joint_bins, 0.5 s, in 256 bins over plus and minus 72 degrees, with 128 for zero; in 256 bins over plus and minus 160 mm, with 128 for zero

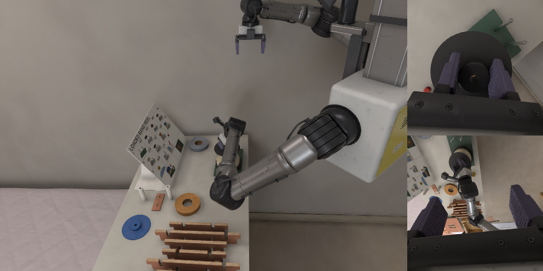R joints 114 7 -85 66 -68 103 -75, 546 29 574, 0 6 -100, -66 -75 -5, 94. L joints 35 35 -47 109 27 -83 -134, 551 196 156, 53 -3 -85, -5 -100 0, 43. Torso joints 453. Base. Camera -307 816 987, 70 -41 -59, -57 -81 -12

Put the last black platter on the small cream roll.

128 128 128 128 128 128 128 255 126 127 129 127 127 129 127 79 128 128 128 128
